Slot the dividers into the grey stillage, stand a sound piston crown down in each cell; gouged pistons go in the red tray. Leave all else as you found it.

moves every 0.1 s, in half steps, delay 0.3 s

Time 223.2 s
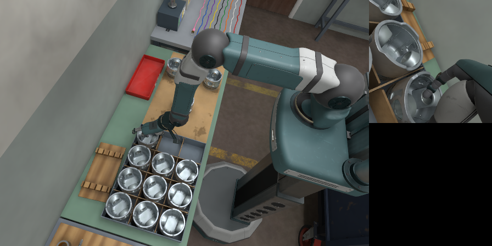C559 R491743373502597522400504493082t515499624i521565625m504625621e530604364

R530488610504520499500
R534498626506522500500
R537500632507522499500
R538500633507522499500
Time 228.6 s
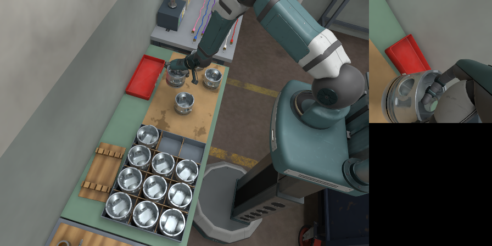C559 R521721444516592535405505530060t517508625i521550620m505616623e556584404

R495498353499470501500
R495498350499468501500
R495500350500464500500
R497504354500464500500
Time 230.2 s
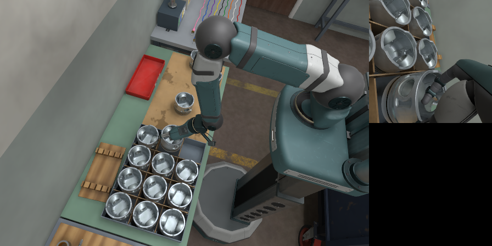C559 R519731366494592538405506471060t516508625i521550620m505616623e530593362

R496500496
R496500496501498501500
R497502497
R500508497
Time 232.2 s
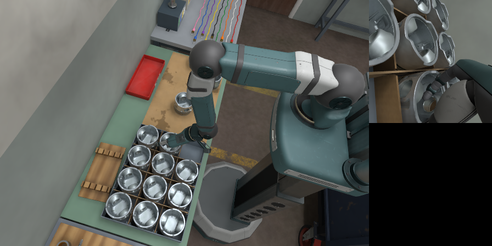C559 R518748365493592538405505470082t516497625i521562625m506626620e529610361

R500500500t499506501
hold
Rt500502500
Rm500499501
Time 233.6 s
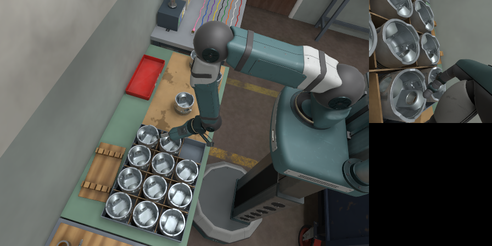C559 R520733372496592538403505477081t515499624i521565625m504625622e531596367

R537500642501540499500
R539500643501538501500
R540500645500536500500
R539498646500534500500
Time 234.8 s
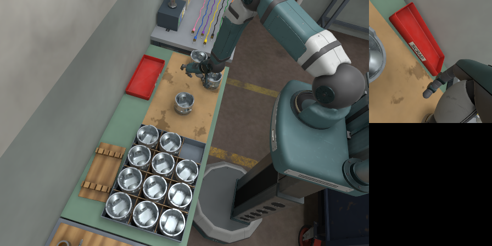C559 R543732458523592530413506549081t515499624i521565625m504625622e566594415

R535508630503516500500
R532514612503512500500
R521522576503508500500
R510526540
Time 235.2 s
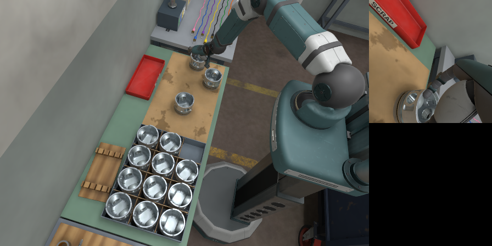C559 R551733489527592526421506561081t515499624i521565625m504625622e577601422

R504518513
R500506503500500500500
hold
hold
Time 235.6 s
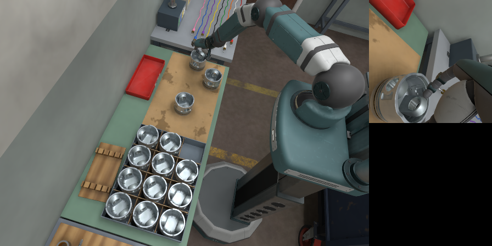C559 R555737503529592526424506565081t515499624i521565625m504625622e583614425

R497522497
R496544498
R497554500
R499548499
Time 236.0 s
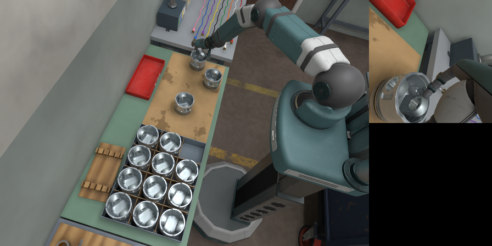C559 R555738503529592526424505565081t515499624i521565625m504625622e583615425

R500528497
R499510499
hold
R500500500
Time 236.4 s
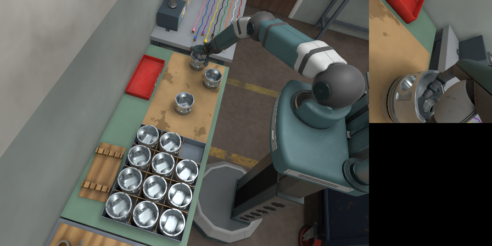C559 R555749503529592525424506565081t515499624i521565625m504625622e583627423

Rt500506500i500505500m500476504
R500498500t500512500m500470504
Rt500512500m500486502
Rt500506501i500497500m500496501
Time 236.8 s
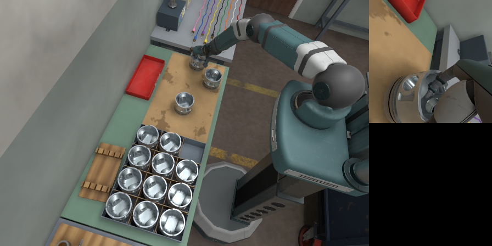C559 R555749503529592526424506565081t515499624i521565625m504624622e583629423

Rt500517500i500490498m500492501
Rt501527499i500484496m500486502
Rt501530497i500485495m500484502
Rt501530497m500482503
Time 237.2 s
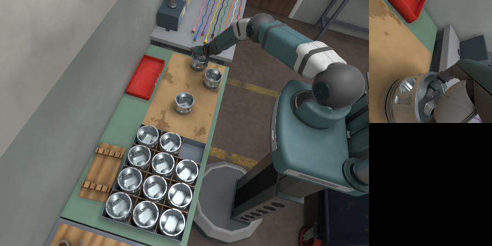C559 R555749503529592525424506565073t515502624i521567625m504612624e583628423

Rm501481503
Rt501527497m501479503
Rt500526497
R497496503
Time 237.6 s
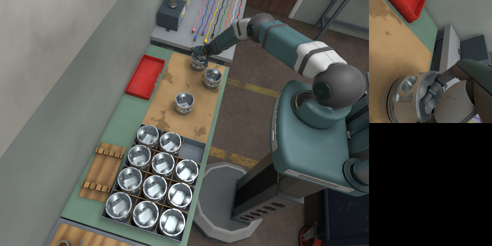C559 R555749503529592525424506565061t516506625i521551620m504614623e583628423

R497484503
R497464503
R497428503
R497396494
R498394480503498500500
R496410460500496500500t497525497
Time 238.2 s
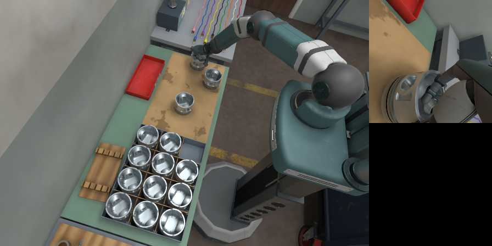C559 R555747503529592525424506565061t518507625i521550620m504615623e583625423

R494434425500494500500
R492452393500492500500
R492472369500490500500
R491484359500488500500
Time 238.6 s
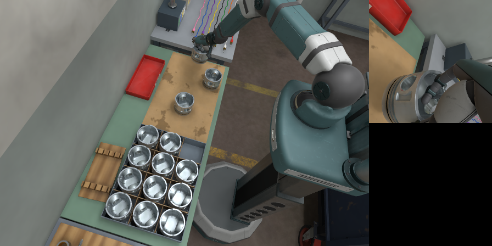C559 R555727499529592526423506564061t518507625i521550620m504615623e582602424

R491494357500486500500
R491496357500484500500t496525497m501477503
R491498357499482499500
R490498355500480500500
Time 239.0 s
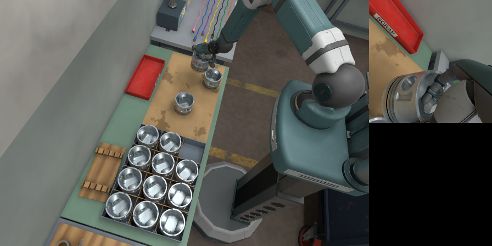C559 R553721472526592529419505558060t517507625i521550620m504615623e577585419

R488498354500478500500
R490498355500476500500
R490498355500472500500
R490500355500470500500
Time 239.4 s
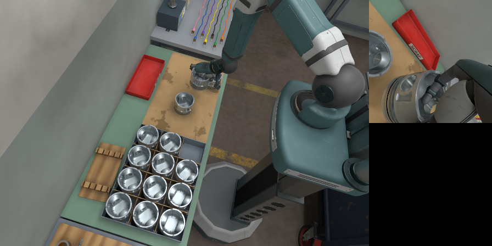C559 R551721441522592532411505546061t516507625i521550620m505615623e568581413

R490500352499466501500
R491498354499462501500
R493498352500456500500
R491500354500452500500
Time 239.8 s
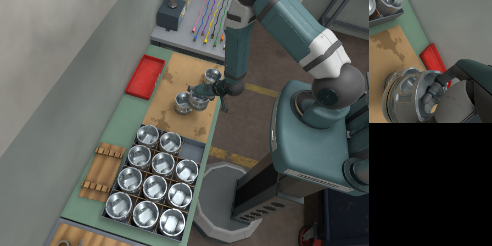C559 R549721411515592536404505527061t516507625i521550620m505616623e554584402

R492504361499452501500
R494510375499454501500
R497522408499466499500
R497532443497478500500
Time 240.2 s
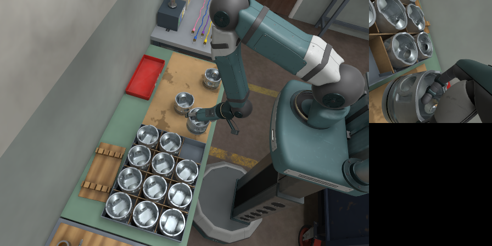C559 R547721376501592539401506490061t516507625i521550620m505616623e534593375

R498534472499490501500
R499530490
R500518497
hold
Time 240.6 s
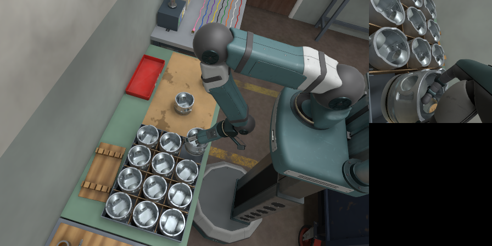C559 R546726360494592538405506469061t516507625i521550620m506616623e529599361

hold
hold
R497496497
R494498497501498501500
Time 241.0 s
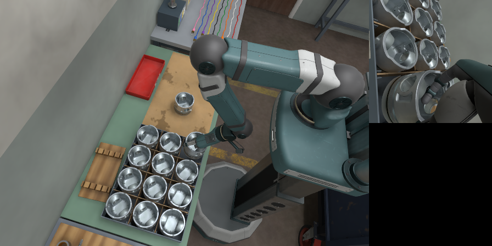C559 R546731359493592538405506468061t516507625i521550620m505616623e529605360

R494500497
R496500496
R497504497
R500512497500500500500
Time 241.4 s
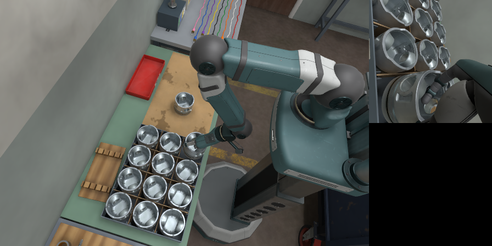C559 R545732359493592538406506467061t516507625i521550620m505616623e529605359

R500522497
R499532499
R501544499
R501552499
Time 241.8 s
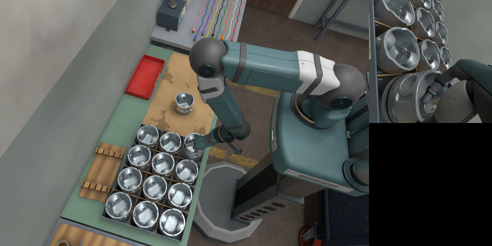C559 R544734358493592538406506467061t516507625i521550620m505616623e528607359

R501544499
R501528499m500476503
R501512499
hold
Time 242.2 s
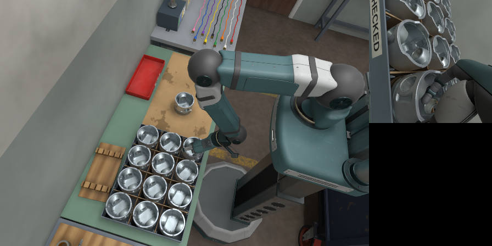C559 R544745358493592538406506467061t516507625i521550620m505616623e529617359

hold
Rt501487500i500512505m500510497
Rt502485499m500514494
R500496500t502482498i500511504m500514494
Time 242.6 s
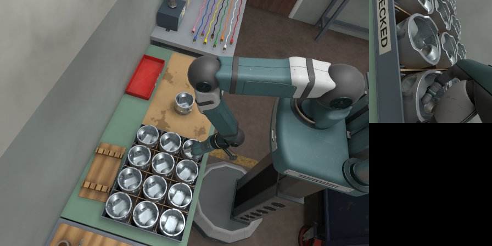C559 R544749358492592538406506467061t516507625i521550620m505616623e529621359

R500502500t500493499m500508497
R500504500t498503500i500503501m499499502
Rt498507501m499496503
Rt499506501
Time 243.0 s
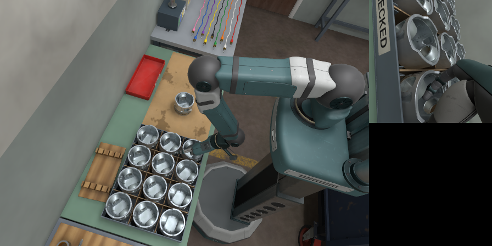C559 R544748358492592538406506467086t517494624i521562625m505628618e529621359

Rm500498501
Rt500502500m500499501
hold
hold
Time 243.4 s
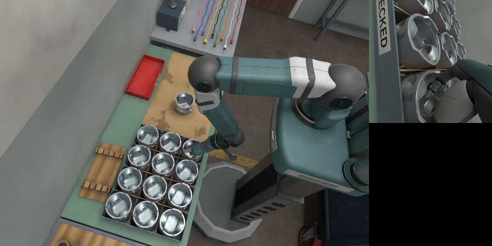C559 R544749358492592538406506467083t515498625i521565626m504626620e529621359

hold
R500480500
R500458503
R498432513500504500500
R496414528501510501500
R490426566501522501500
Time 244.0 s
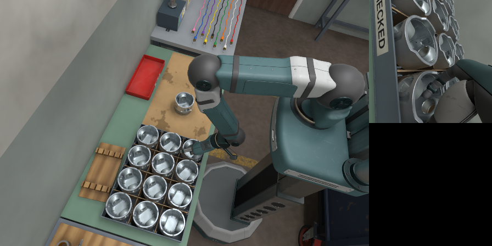C559 R544746358492592538406506467081t515499625i521565626m504625621e529620359

R484450604503534500500
R480464629503538500500
R479468641503538500500
R479468643504536499500
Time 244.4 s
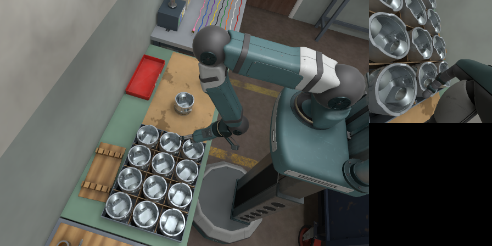C559 R543730368496592539402505479081t515499624i521565626m504625621e530603367

R482468644504532499500
R482470641504526499500
R484472631504522499500
R490478596503516500500
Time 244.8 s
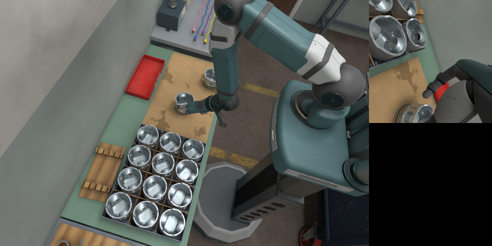C559 R538723398508591540400506507081t515499624i521565626m504625621e542588389

R495486556503508500500
R497494527
hold
R501500501500500500500
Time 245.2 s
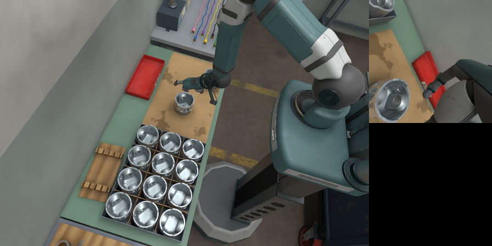C559 R535718422514590540402506521081t515499624i521565626m504625621e554579400

hold
hold
R501510499e500510500
R500526500e500526500
R500538500e500538500
